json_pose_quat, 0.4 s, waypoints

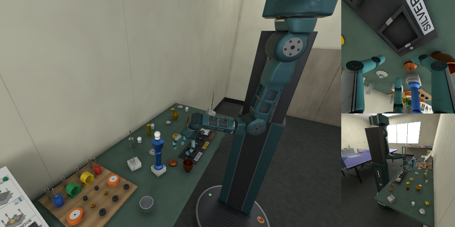R 173 -356 71, 17 -27 -95, 93 36 7, 70, tips 0 -43 152, 37 22 153, -37 21 153. Base. Camera 853 -27 697, -76 -45 -47, -52 86 1
{"arm": {"position": [0.173, -0.356, 0.071], "rotation": [0.150, 0.564, 0.810, -0.061], "gripper": 0.070, "thumb": [0.000, -0.043, 0.152], "index": [0.037, 0.022, 0.153], "middle": [-0.037, 0.021, 0.153]}, "base": [0.000, 0.000, 0.000]}

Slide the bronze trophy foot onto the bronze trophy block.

{"arm": {"position": [0.200, -0.354, 0.070], "rotation": [0.080, 0.385, 0.919, -0.033], "index": [0.038, 0.022, 0.153], "middle": [-0.037, 0.022, 0.153]}}
